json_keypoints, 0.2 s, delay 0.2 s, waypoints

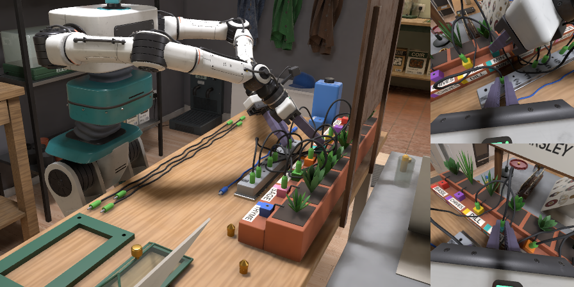R 719 57 951, 65 32 -69, 44 -90 0, 11. L 619 94 915, 67 -29 -68, -40 -92 0, 12. Base. Camera 943 -1114 1412, -39 84 -38, 90 43 2
{"right": {"points": [641.1, 19.0, 1034.0, 712.3, 71.5, 951.4, 726.2, 43.4, 951.5]}, "left": {"points": [538.4, 129.0, 996.6, 612.5, 79.7, 914.5, 625.3, 109.1, 914.7]}, "base": [0.0, 0.0, 0.000]}

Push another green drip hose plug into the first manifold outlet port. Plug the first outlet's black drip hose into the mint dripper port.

{"right": {"points": [642.3, 19.2, 1035.1, 709.4, 77.7, 951.5, 729.4, 37.2, 951.5]}, "left": {"points": [539.3, 128.6, 997.4, 610.5, 74.4, 914.5, 627.7, 114.2, 914.7]}, "base": [-0.1, 0.1, 0.000]}
